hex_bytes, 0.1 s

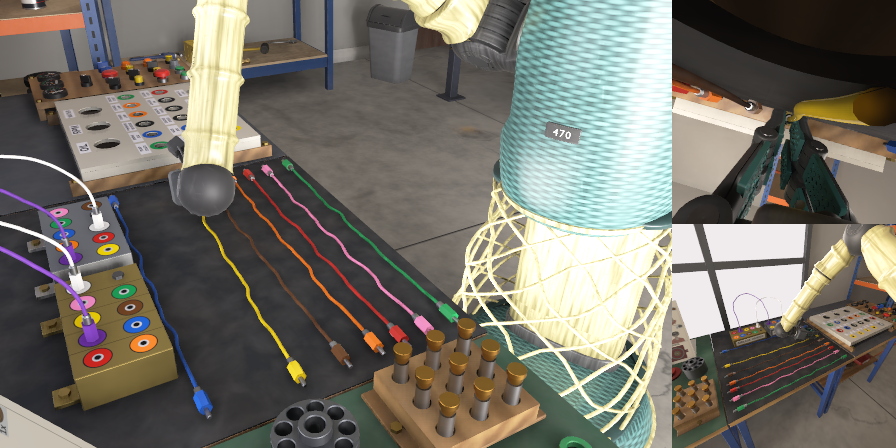R -277 500 998, -35 38 85, -92 0 -38, 8. Base. Camera 531, 0 51 86, 100 0 0

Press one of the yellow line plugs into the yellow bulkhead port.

78181C7B282A87182EFFF800800800
